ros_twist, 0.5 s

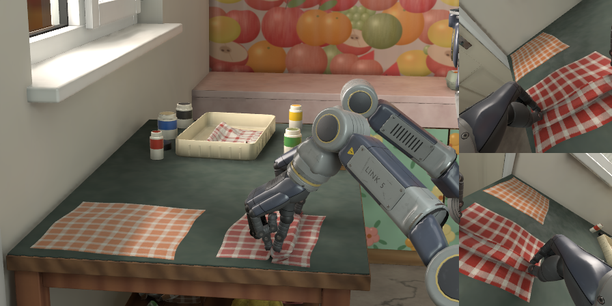R 426 -85 802, 0 13 -99, 99 -15 -2, 0, tips 15 38 125, 18 52 126, 6 45 63, -10 42 56, -22 41 51. L 451 108 803, -3 -13 -99, -100 8 3, 0, tips 15 -39 126, 16 -52 126, 6 -44 65, -9 -40 58, -21 -40 52. Base. Camera 370 1291 1278, 12 -96 -26, -99 -13 0

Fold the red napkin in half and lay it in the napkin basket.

right_twist: {linear: {x: 0.000, y: -0.001, z: 0.047}, angular: {x: 0.00, y: 0.00, z: 0.00}}
right_gripper: {position: 0.000}
right_thumb: {thumb_x: 0.000, thumb_y: 0.000, thumb_z: 0.000}
right_index: {index_x: 0.000, index_y: 0.000, index_z: 0.000}
right_middle: {middle_x: 0.000, middle_y: 0.000, middle_z: 0.000}
right_ring: {ring_x: 0.000, ring_y: 0.000, ring_z: 0.000}
right_little: {little_x: 0.000, little_y: 0.000, little_z: 0.000}
left_twist: {linear: {x: 0.000, y: 0.000, z: 0.047}, angular: {x: 0.00, y: 0.00, z: 0.00}}
left_gripper: {position: 0.000}
left_thumb: {thumb_x: 0.000, thumb_y: 0.000, thumb_z: 0.000}
left_index: {index_x: 0.000, index_y: 0.000, index_z: 0.000}
left_middle: {middle_x: 0.000, middle_y: -0.002, middle_z: -0.002}
left_ring: {ring_x: -0.001, ring_y: -0.004, ring_z: -0.004}
left_little: {little_x: -0.001, little_y: -0.003, little_z: -0.002}
cmd_vel: {linear: {x: 0.000, y: 0.000}, angular: {z: 0.000}}
